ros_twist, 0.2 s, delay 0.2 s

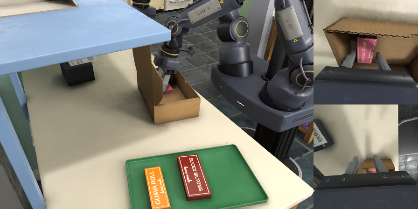R 503 -224 161, 14 7 -99, -98 14 -13, 44. L 486 -57 37, 27 -4 -96, 13 99 0, 57. Base. Camera 830 719 542, -32 -75 -58, -92 40 -1

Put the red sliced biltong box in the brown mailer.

right_twist: {linear: {x: 0.000, y: 0.000, z: 0.000}, angular: {x: 0.00, y: 0.00, z: 0.00}}
right_gripper: {position: 0.044}
left_twist: {linear: {x: 0.021, y: 0.192, z: 0.118}, angular: {x: 0.00, y: 0.00, z: 0.00}}
left_gripper: {position: 0.082}
cmd_vel: {linear: {x: 0.000, y: 0.000}, angular: {z: 0.00}}
